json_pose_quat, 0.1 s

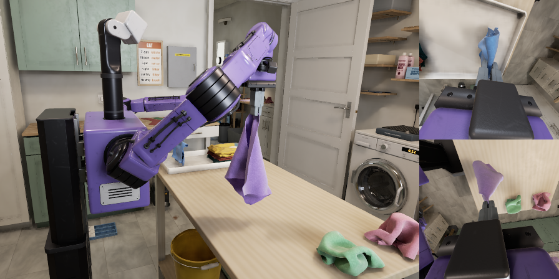R 451 -201 1230, -1 1 -100, 100 3 -1, 2. L 407 459 975, -21 -1 -98, -98 -4 21, 10. Base. Camera -8 -959 1357, 37 90 -24, 93 -37 2
{"right": {"position": [0.451, -0.201, 1.230], "rotation": [0.005, -0.696, -0.718, 0.001], "gripper": 0.002}, "left": {"position": [0.407, 0.459, 0.975], "rotation": [0.076, 0.716, -0.690, -0.074], "gripper": 0.010}, "base": [0.000, 0.000, 0.000]}

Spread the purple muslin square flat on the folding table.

{"right": {"gripper": 0.000}, "left": {"gripper": 0.005}}
